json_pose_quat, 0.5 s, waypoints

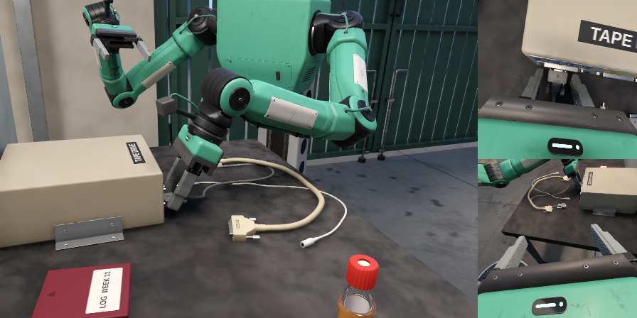R 512 -210 222, 34 82 -46, 93 -35 7, 110. L 818 177 35, 37 -30 -88, -63 -78 0, 47. Camera 1327 588 351, -82 -45 -35, -49 87 4
{"right": {"position": [0.512, -0.210, 0.222], "rotation": [0.273, -0.692, -0.500, -0.444], "gripper": 0.110}, "left": {"position": [0.818, 0.177, 0.035], "rotation": [0.082, 0.913, -0.325, 0.234], "gripper": 0.047}}

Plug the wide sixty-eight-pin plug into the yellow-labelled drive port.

{"right": {"rotation": [0.272, -0.692, -0.500, -0.444]}, "left": {"position": [0.806, 0.189, 0.060], "rotation": [0.082, 0.913, -0.325, 0.232], "gripper": 0.048}}
